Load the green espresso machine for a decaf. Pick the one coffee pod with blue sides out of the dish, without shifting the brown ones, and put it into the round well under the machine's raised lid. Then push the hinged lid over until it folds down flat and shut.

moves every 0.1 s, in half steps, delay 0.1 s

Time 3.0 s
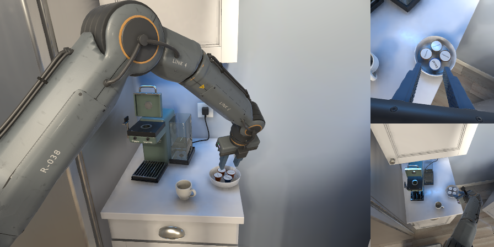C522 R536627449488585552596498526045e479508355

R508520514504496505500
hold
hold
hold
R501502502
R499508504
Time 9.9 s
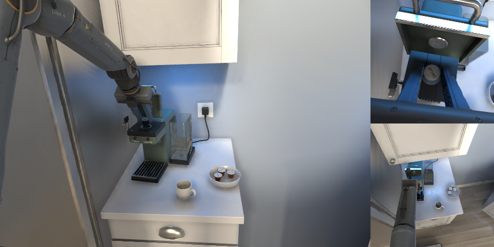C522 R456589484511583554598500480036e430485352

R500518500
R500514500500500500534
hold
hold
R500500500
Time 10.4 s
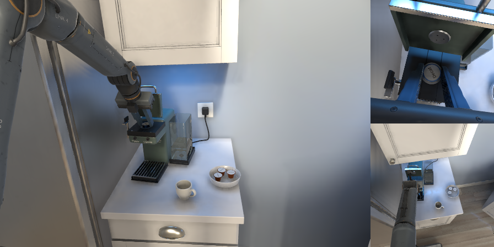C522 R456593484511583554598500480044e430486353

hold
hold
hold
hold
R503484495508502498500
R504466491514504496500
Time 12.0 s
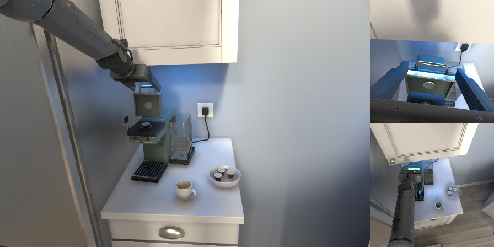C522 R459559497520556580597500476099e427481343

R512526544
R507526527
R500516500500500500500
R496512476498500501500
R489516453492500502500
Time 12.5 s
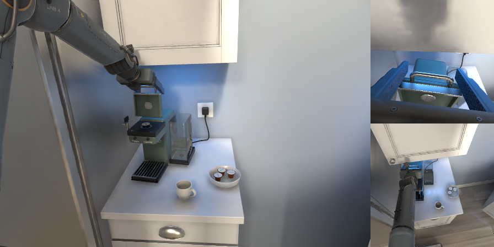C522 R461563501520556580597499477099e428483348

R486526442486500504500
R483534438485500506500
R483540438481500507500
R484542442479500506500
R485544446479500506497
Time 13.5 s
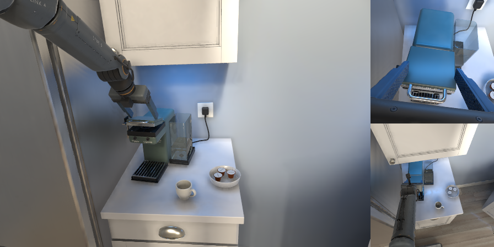C522 R456584477515578561597500476093e427481342

R501522498496500501497
R500512500
R500506500500500500497
R500506500500500500500
R498506501500500500497
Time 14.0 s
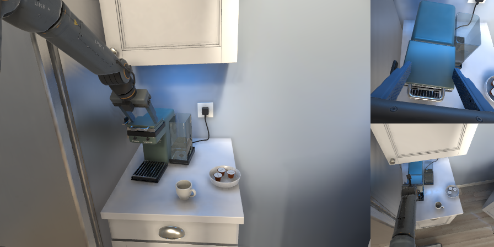C522 R456586477515578560597500476086e428481343

hold
R498506501499500502497
hold
hold
R497496497
R495486489
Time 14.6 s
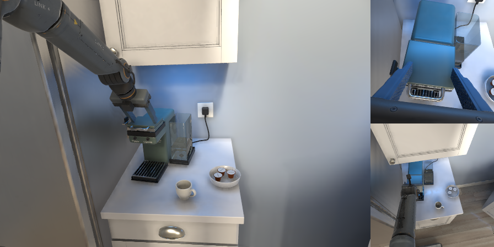C522 R456586477515579560597499476081e427481343

R493464475
R489450459
R485446438498500501500
R482452424494500502500
R481460422494500502500
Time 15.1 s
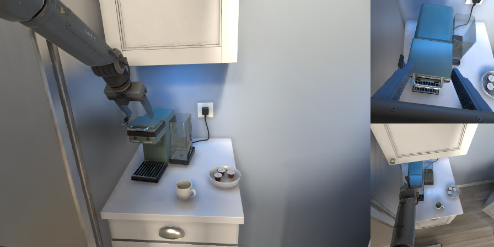C522 R454576466514579559597500476081e424476328

R482468432494500502500
R486478450494500502500
R492486469
R496496486
hold
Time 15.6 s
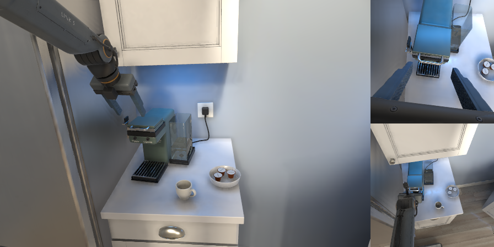C522 R450570453514582556597500476081e422474316

hold
hold
hold
hold
hold
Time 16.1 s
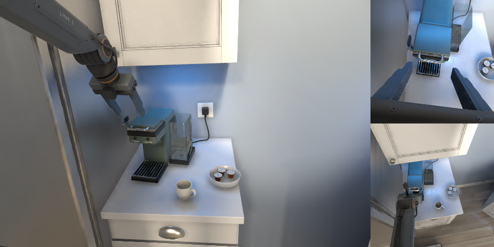C522 R450570453514582556597500476081e422474316

hold
hold
hold
hold
hold
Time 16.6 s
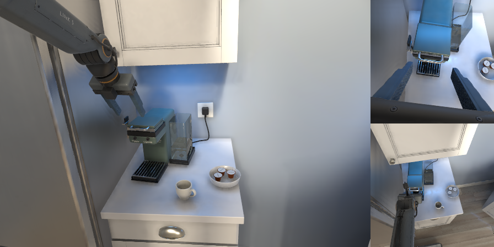C522 R450570453514582556597500476081e422474316

done
